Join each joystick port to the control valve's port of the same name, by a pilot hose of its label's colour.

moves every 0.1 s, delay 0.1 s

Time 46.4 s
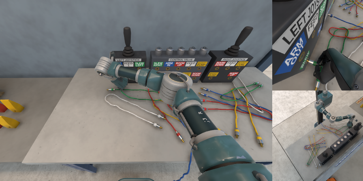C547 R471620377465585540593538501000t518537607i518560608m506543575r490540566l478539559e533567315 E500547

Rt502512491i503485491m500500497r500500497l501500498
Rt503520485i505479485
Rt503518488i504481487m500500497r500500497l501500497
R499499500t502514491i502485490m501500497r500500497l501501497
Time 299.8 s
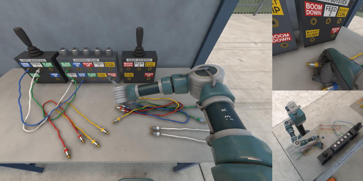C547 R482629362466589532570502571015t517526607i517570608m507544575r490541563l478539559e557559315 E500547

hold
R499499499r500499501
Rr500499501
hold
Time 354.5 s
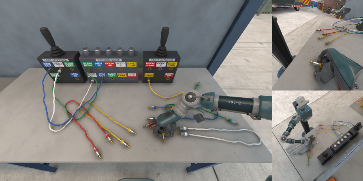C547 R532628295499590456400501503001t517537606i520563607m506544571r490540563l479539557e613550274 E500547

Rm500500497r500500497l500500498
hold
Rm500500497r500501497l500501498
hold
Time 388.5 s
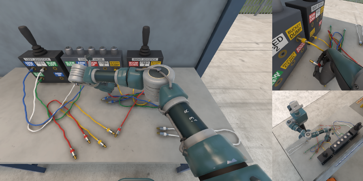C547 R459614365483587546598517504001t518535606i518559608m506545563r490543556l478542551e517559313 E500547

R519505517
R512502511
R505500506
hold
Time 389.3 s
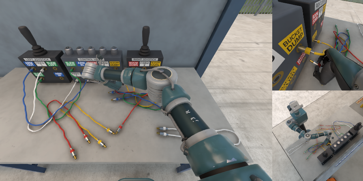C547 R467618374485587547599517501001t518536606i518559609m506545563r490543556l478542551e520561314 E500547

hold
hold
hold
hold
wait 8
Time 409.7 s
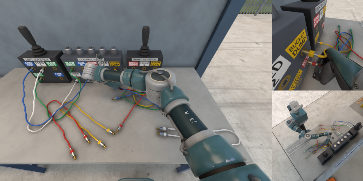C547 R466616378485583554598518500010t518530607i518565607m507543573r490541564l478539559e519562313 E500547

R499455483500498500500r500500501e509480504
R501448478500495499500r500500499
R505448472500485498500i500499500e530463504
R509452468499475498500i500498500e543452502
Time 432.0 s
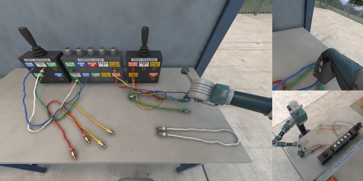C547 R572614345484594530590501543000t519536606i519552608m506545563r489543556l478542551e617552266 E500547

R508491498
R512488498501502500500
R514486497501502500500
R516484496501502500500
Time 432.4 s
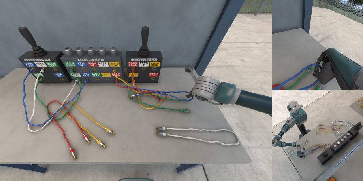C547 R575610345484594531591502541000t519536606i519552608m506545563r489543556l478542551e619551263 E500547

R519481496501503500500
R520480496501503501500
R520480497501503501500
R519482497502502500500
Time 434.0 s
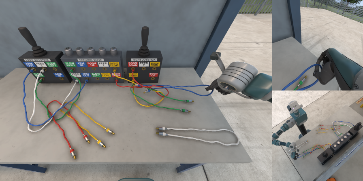C547 R593595343486592535594501534000t519536606i519552608m506545563r489543556l478542551e623551249 E500547

R513487497501502501500
R514485497502502501500
R514485497
R511488497501501500500
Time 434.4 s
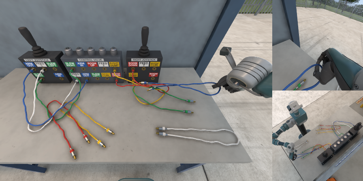C547 R598589342485592537595502532000t519536606i519552608m506545563r489543556l478542551e624551245 E500547

R506492498501501500500
hold
R499498500
hold
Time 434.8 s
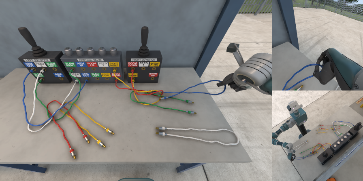C547 R601587342486591538595502531000t519536606i519552608m506545563r489543556l478542551e624551243 E500547

hold
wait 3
R498499499
hold
hold
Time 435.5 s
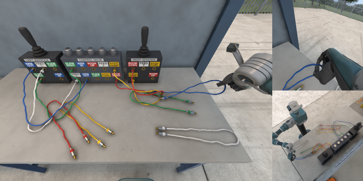C547 R601587342486591538595502531000t519536606i519552608m506545563r489543556l478542551e624551243 E500547

hold
R500496499
R501492499
R502487498501501500500
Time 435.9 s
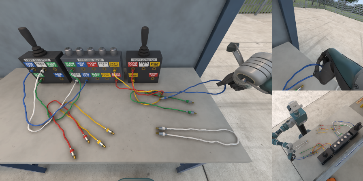C547 R601586342486591538595502532000t519536606i519552608m506545563r489543556l478542551e624551243 E500547

R503483498
R504476499501501500500
R505471499501501500500
R505466499502501501500
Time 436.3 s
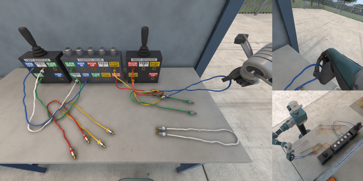C547 R603578342486591539595501530000t519536606i519552608m506545563r489543556l478542551e624551243 E500547

R506462499
R504460499502500501500
R501460500503500500500e498490503
R498459500503500500500
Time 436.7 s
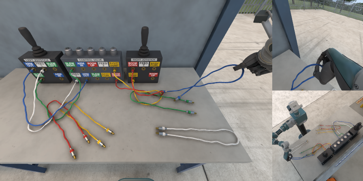C547 R605563342485590542595502530000t519536606i519552608m506545563r489543556l478542551e623549244 E500547

R495459500503500501500
R492461501503499501500
R490461502503499501500
R488461502504498501500
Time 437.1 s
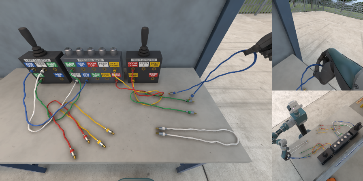C547 R603546343484588545595502531000t519536606i519552608m506545563r489543556l478542551e622544248 E500547

R487463502504498501500
R487466502504498501500
R487470502503498501500
R490477501
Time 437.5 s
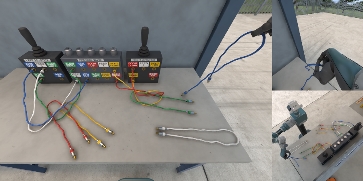C547 R598531344481585549594502533000t519536606i519552608m506545563r489543556l478542551e620538253 E500547

R494485500502499500500
R497493499
hold
hold
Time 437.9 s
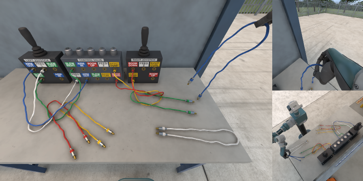C547 R596526345480584551594502535000t519536606i519552608m506545563r489543556l478542551e619535256 E500547

R498499499
hold
hold
hold
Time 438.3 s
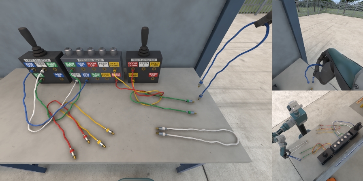C547 R596526345480584551594501535000t519536606i519552608m506545563r489543556l478542551e619535256 E500547

hold
hold
hold
hold
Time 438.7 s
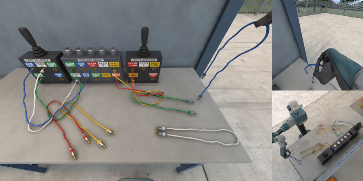C547 R596526345480584551594502535000t519536606i519552608m506545563r489543556l478542551e619535256 E500547

hold
hold
hold
hold
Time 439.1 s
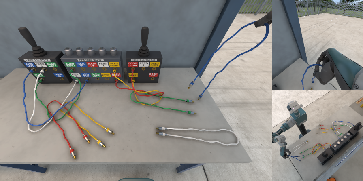C547 R596526345480584551594501535000t519536606i519552608m506545563r489543556l478542551e619535256 E500547

hold
hold
hold
hold
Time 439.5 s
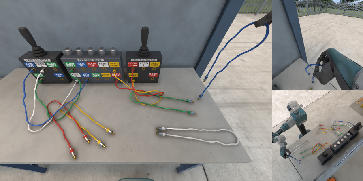C547 R596526345480584551594502535000t519536606i519552608m506545563r489543556l478542551e619535256 E500547

hold
hold
hold
hold
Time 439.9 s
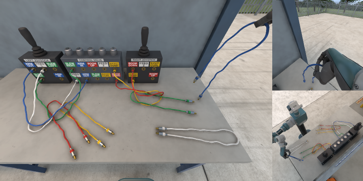C547 R596526345480584551594502535000t519536606i519552608m506545563r489543556l478542551e619535256 E500547

hold
hold
hold
hold
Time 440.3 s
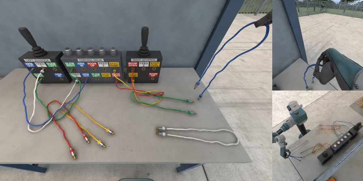C547 R596526345480584551594501535000t519536606i519552608m506545563r489543556l478542551e619535256 E500547

hold
hold
hold
hold
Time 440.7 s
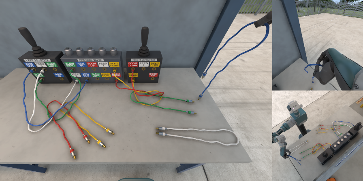C547 R596526345480584551594502535000t519536606i519552608m506545563r489543556l478542551e619535256 E500547

hold
hold
hold
hold
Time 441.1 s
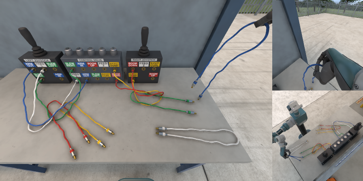C547 R596526345480584551594502535000t519536606i519552608m506545563r489543556l478542551e619535256 E500547

hold
hold
hold
hold
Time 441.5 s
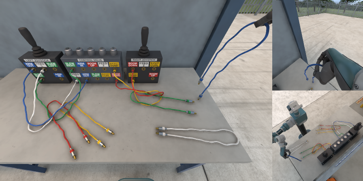C547 R596526345480584551594501535000t519536606i519552608m506545563r489543556l478542551e619535256 E500547

hold
hold
hold
hold
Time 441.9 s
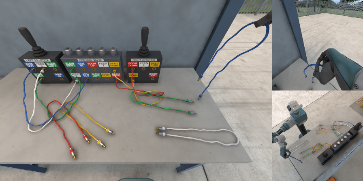C547 R596526345480584551594502535000t519536606i519552608m506545563r489543556l478542551e619535256 E500547

hold
hold
hold
hold
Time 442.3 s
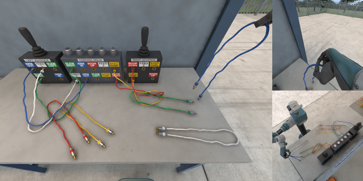C547 R596526345480584551594501535000t519536606i519552608m506545563r489543556l478542551e619535256 E500547

hold
hold
hold
hold
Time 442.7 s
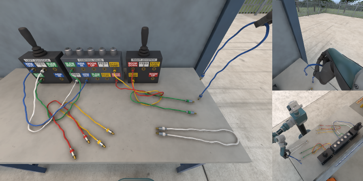C547 R596526345480584551594502535000t519536606i519552608m506545563r489543556l478542551e619535256 E500547

hold
hold
hold
hold
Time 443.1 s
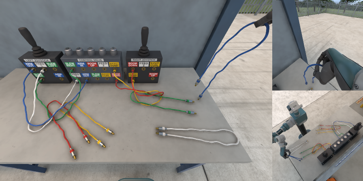C547 R596526345480584551594502535000t519536606i519552608m506545563r489543556l478542551e619535256 E500547

hold
hold
hold
hold
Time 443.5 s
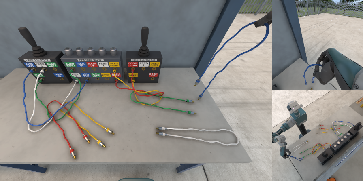C547 R596526345480584551594501535000t519536606i519552608m506545563r489543556l478542551e619535256 E500547

hold
hold
hold
hold
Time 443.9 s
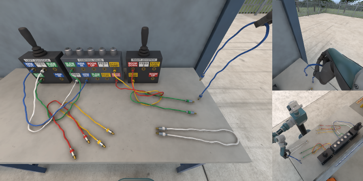C547 R596526345480584551594502535000t519536606i519552608m506545563r489543556l478542551e619535256 E500547

hold
hold
hold
hold
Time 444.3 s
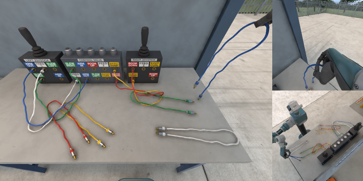C547 R596526345480584551594501535000t519536606i519552608m506545563r489543556l478542551e619535256 E500547

hold
hold
hold
hold
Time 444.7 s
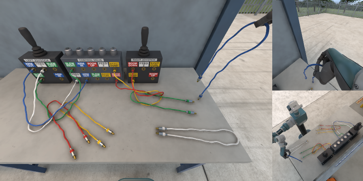C547 R596526345480584551594502535000t519536606i519552608m506545563r489543556l478542551e619535256 E500547

hold
hold
hold
hold
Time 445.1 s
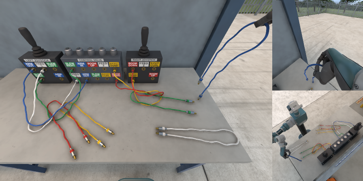C547 R596526345480584551594502535000t519536606i519552608m506545563r489543556l478542551e619535256 E500547

hold
hold
hold
hold
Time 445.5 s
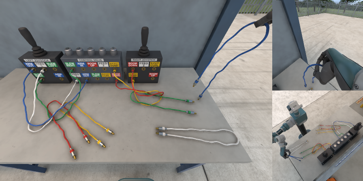C547 R596526345480584551594501535000t519536606i519552608m506545563r489543556l478542551e619535256 E500547

hold
hold
hold
hold
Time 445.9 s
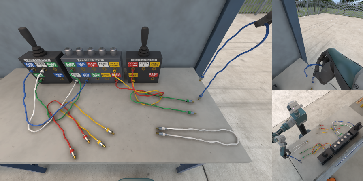C547 R596526345480584551594502535000t519536606i519552608m506545563r489543556l478542551e619535256 E500547

hold
hold
hold
hold
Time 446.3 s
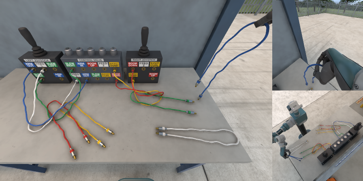C547 R596526345480584551594502535000t519536606i519552608m506545563r489543556l478542551e619535256 E500547

hold
hold
hold
hold
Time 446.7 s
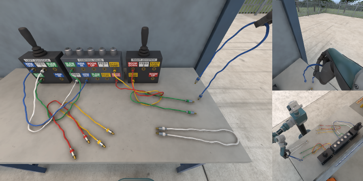C547 R596526345480584551594502535000t519536606i519552608m506545563r489543556l478542551e619535256 E500547

hold
hold
hold
hold
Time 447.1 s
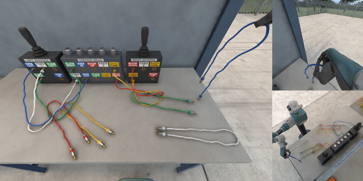C547 R596526345480584551594502535000t519536606i519552608m506545563r489543556l478542551e619535256 E500547

hold
hold
hold
hold
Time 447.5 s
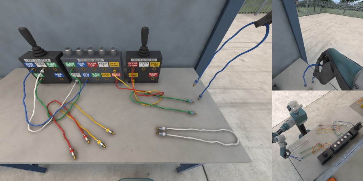C547 R596526345480584551594501535000t519536606i519552608m506545563r489543556l478542551e619535256 E500547

hold
hold
hold
hold
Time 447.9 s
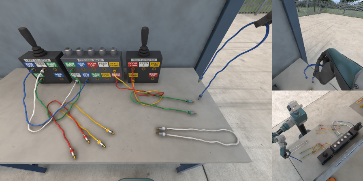C547 R596526345480584551594502535000t519536606i519552608m506545563r489543556l478542551e619535256 E500547

hold
hold
hold
hold
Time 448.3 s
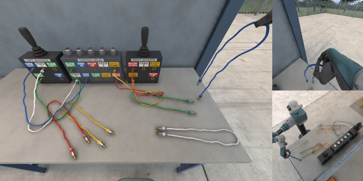C547 R596526345480584551594502535000t519536606i519552608m506545563r489543556l478542551e619535256 E500547

hold
hold
hold
hold
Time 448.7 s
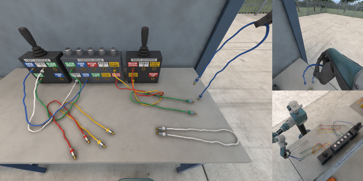C547 R596526345480584551594501535000t519536606i519552608m506545563r489543556l478542551e619535256 E500547

hold
hold
hold
hold
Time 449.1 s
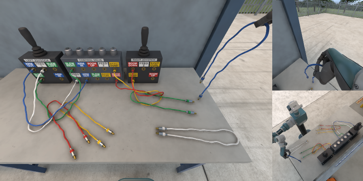C547 R596526345480584551594502535000t519536606i519552608m506545563r489543556l478542551e619535256 E500547

hold
hold
hold
hold
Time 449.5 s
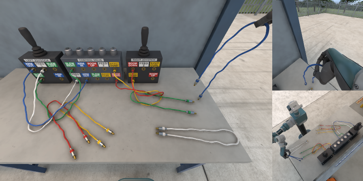C547 R596526345480584551594502535000t519536606i519552608m506545563r489543556l478542551e619535256 E500547

hold
hold
hold
hold
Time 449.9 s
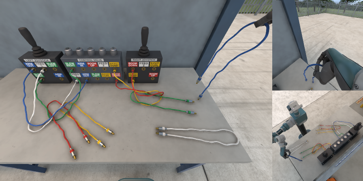C547 R596526345480584551594502535000t519536606i519552608m506545563r489543556l478542551e619535256 E500547

hold
hold
hold
hold
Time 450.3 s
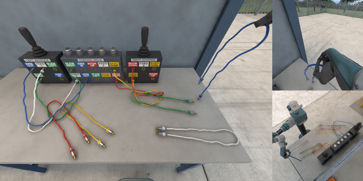C547 R596526345480584551594502535000t519536606i519552608m506545563r489543556l478542551e619535256 E500547

hold
hold
hold
hold
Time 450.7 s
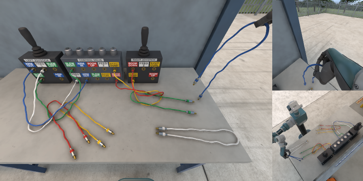C547 R596526345480584551594501535000t519536606i519552608m506545563r489543556l478542551e619535256 E500547

hold
hold
hold
hold
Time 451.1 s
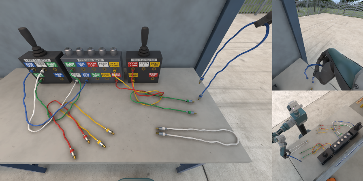C547 R596526345480584551594502535000t519536606i519552608m506545563r489543556l478542551e619535256 E500547

hold
hold
hold
hold
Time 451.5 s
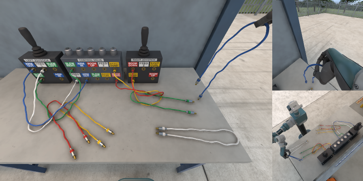C547 R596526345480584551594502535000t519536606i519552608m506545563r489543556l478542551e619535256 E500547

hold
hold
hold
hold
